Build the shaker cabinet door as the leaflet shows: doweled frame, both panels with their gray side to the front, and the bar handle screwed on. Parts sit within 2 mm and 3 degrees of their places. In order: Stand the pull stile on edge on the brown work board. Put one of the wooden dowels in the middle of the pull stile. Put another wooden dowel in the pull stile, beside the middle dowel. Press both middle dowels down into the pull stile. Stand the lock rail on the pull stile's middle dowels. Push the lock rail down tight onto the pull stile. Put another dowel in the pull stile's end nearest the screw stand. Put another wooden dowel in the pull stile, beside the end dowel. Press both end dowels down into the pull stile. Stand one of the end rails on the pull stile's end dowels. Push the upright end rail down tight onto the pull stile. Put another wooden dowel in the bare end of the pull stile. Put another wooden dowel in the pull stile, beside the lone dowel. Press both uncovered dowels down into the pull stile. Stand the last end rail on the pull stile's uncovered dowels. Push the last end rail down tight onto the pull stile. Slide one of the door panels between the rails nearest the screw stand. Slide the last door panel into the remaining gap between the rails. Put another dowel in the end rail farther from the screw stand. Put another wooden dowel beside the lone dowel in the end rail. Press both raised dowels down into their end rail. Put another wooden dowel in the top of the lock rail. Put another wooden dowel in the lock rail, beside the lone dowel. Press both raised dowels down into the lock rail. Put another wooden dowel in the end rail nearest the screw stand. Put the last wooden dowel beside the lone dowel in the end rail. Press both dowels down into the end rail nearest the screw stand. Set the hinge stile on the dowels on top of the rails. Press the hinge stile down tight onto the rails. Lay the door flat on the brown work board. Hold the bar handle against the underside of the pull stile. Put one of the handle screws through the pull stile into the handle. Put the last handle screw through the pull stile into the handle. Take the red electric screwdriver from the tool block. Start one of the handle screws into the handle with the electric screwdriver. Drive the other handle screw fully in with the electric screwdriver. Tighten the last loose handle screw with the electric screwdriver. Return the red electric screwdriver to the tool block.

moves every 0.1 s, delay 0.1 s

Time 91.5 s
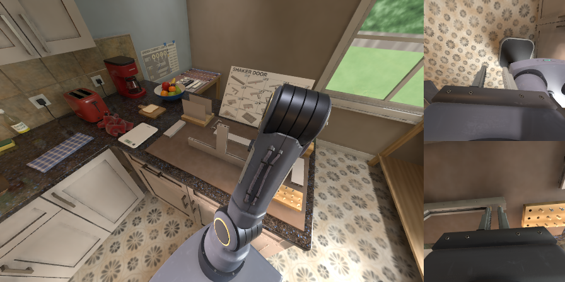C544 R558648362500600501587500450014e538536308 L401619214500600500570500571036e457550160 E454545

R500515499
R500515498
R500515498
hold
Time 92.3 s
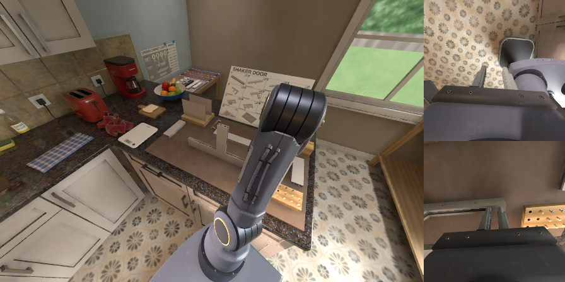C544 R559649362500600501587500451014e537537309 L401619214500600500570500571036e456550160 E454545

R501501502500500500500
R501501502
hold
hold
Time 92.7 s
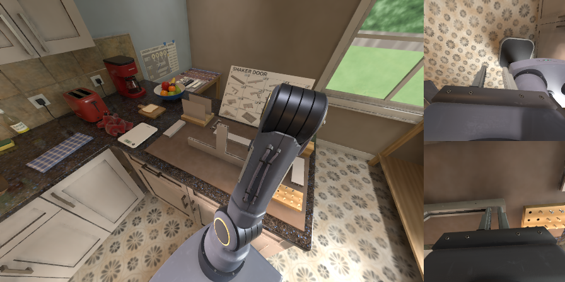C544 R558648362500600501587500451014e537537308 L401618214500600500570500571036e456549160 E454545

hold
R500494499
R500484499
R501471501
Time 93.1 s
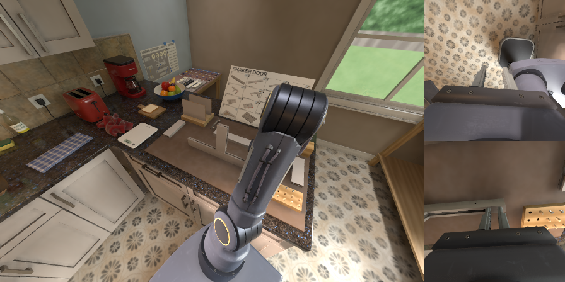C544 R558648361500600500587500451014e537536307 L401618214500600500570500571036e456549159 E454545

R505463501
R521467500497500501500
R538477501494500502500
R548491501491499502500
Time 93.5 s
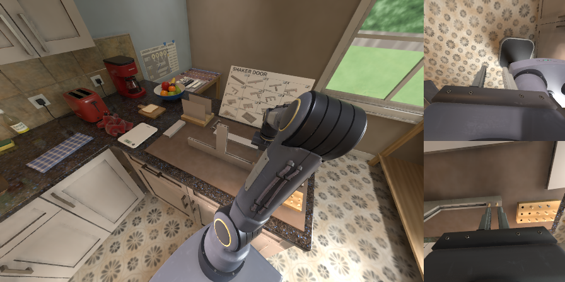C544 R562634362500600500587500451014e543536298 L401618214500600500570500571036e456549160 E454545

R552501501491499503540
R552509501492499503540
R552515500492499503540
R551520498493499504540
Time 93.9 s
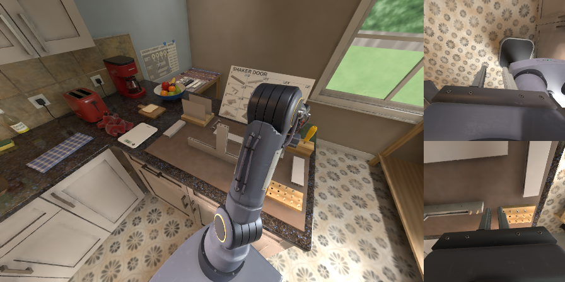C544 R583634362495599487587498452014e533542322 L401619214500600500570500571036e456549159 E454545

R550522497493499504540
R551522497493498504540
R549521498494498504540
R545521497495499504540
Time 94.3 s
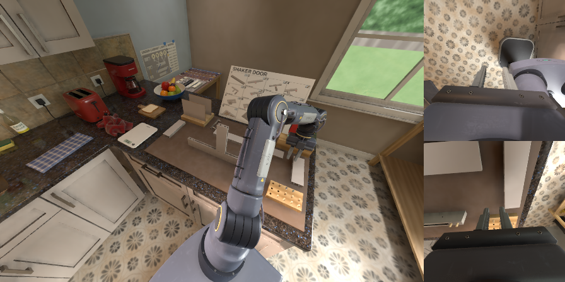C544 R603642361490597476589498454029e543560342 L401618214500600500570500571036e456549159 E454545

R537521497496499503529
R521520498
R507517499499500500500 L499501499
R500510500
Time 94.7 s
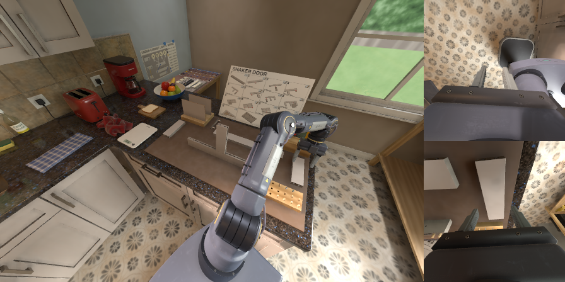C544 R618651360485594470589500455073e557577347 L400618214500600500570500571036e455549159 E454545

hold
hold
hold
hold
hold
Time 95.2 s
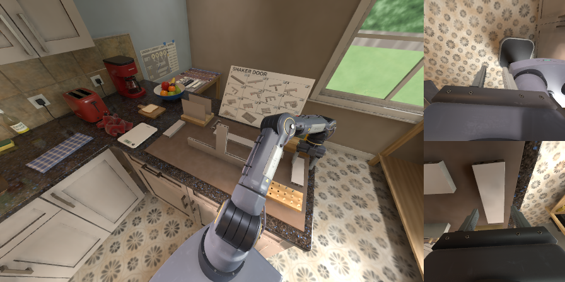C544 R619654360485594470589500455073e558578348 L401619214500600500570500571036e456549159 E454545

R499499499
R499498498
hold
R499499499
hold
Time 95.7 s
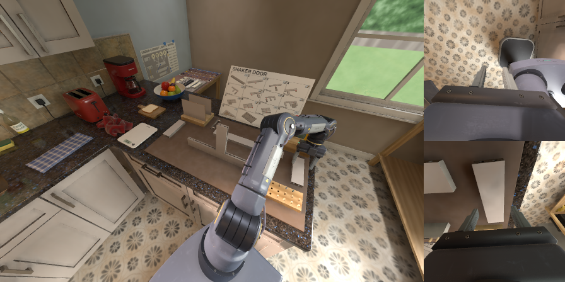C544 R619654360485594470589500455073e558578348 L401619214500600500570500571036e456549159 E454545

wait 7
R498505498
R497510497
R497513497500500501500
R498512498
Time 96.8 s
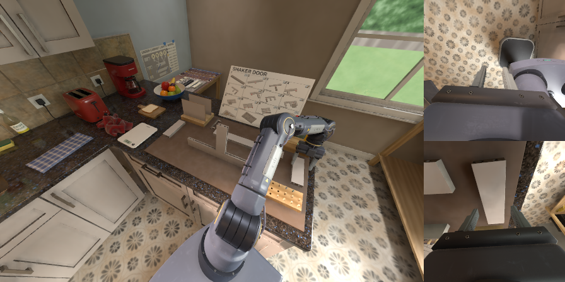C544 R618656360485594470589500455073e558578348 L401619214500600500570500571036e456549159 E454545

R499508498
R499503498
R499504499
R499509499
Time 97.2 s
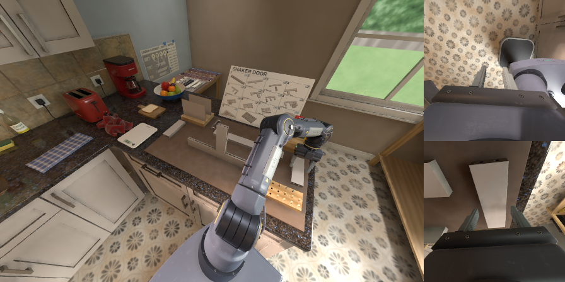C544 R618660359484594470589501455073e558580349 L401619214500600500570500571036e456549159 E454545

R500512499
R500512499
hold
R499502500
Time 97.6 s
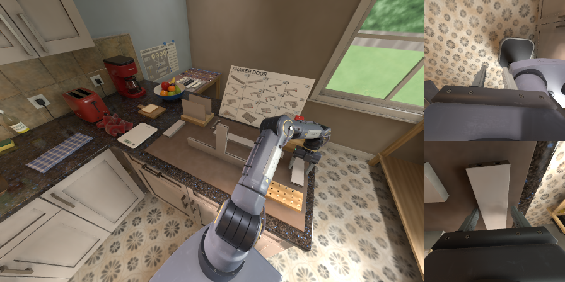C544 R618664359484594470589501455073e559582349 L401619214500600500570500571036e456549159 E454545

hold
R499499499500500500460
R499499499500500500460
R499499499500500500460
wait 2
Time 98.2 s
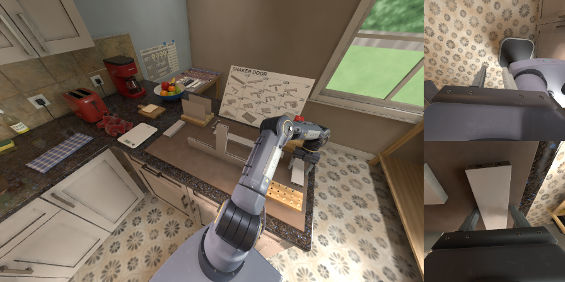C544 R618665359484594470589501455066e559582350 L401619214500600500570500571036e456549159 E454545

R500499499500500500460
R500499499500500500490
R500499499500500500490
R499499500500500500490
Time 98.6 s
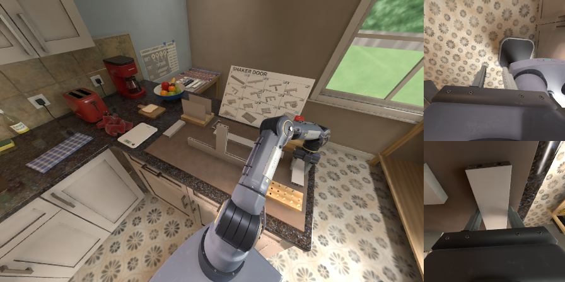C544 R618665359484594470589501455057e559582349 L401619214500600500570500571036e456549159 E454545

hold
hold
hold
hold
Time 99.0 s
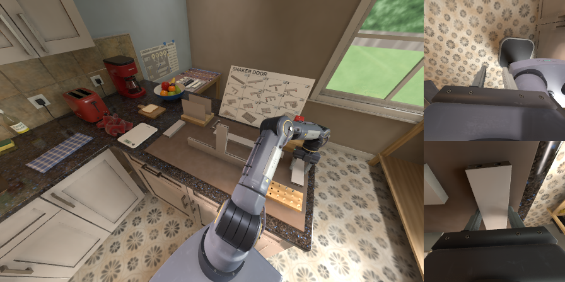C544 R618665359484594470589501455057e559582350 L401619214500600500570500571036e456549159 E454545

hold
hold
R500492499
R500484499
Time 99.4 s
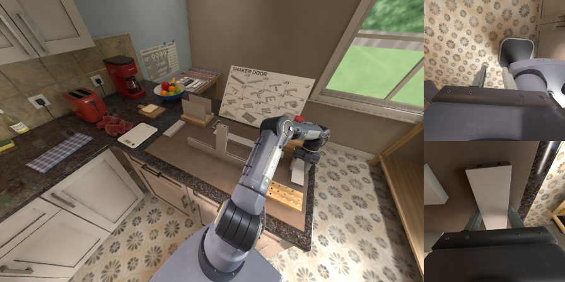C544 R618665359484594470589501455057e559582350 L401619214500600500570500571036e456549159 E454545

R500474499
R499467498501500499500
R499463494505500497500
R498461490509500495500e484463485
